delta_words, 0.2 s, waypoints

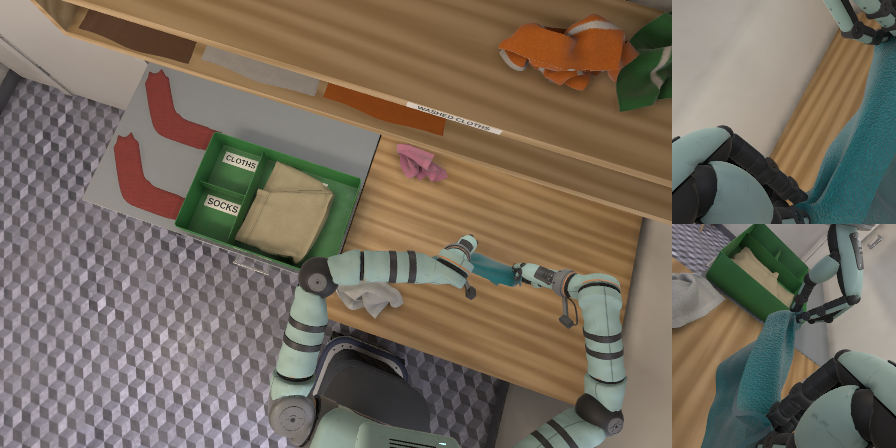R 474 1022 74, -1 100 0, -80 -1 60, 2, tips 11 28 105, 18 41 105, 4 44 106. L 321 1021 142, -1 100 0, -67 -1 -74, 0, tips 11 -30 105, 18 -42 106, 2 -43 106. Base. Camera 2073, 0 98 21, 100 0 0

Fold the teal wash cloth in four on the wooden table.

R right 12 down 1 near 5 tipaway 0 close 2t506534483i496480489m500486492 L right 11 down 1 near 5 tipaway 0t506467483i497522488m502512493 B500499500
